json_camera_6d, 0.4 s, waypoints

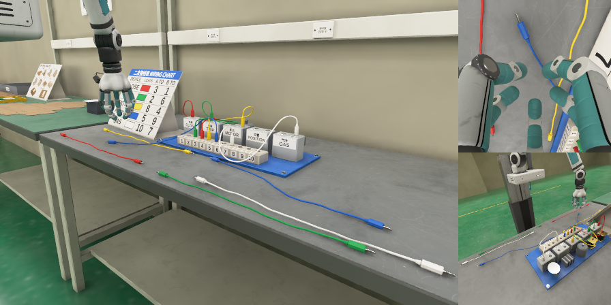R -396 -138 1076, 1 92 38, 100 -3 5, 39, tips 0 -28 146, 26 -8 147, 16 22 147, -16 22 147, -26 -9 147. Camera 302, 2 -96 -29
{"arm": {"position": [-0.396, -0.138, 1.076], "rotation": [-0.058, -0.381, 0.923, 0.998, -0.032, 0.050], "gripper": 0.039, "thumb": [0.000, -0.028, 0.146], "index": [0.026, -0.008, 0.147], "middle": [0.016, 0.022, 0.147], "ring": [-0.016, 0.022, 0.147], "little": [-0.026, -0.009, 0.147]}}

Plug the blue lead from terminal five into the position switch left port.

{"arm": {"position": [-0.440, -0.098, 1.106], "rotation": [0.194, -0.279, 0.941, 0.976, 0.151, -0.157], "gripper": 0.039, "thumb": [0.000, -0.027, 0.147], "index": [0.025, -0.008, 0.147], "middle": [0.016, 0.023, 0.147], "ring": [-0.016, 0.022, 0.147], "little": [-0.026, -0.009, 0.147]}}
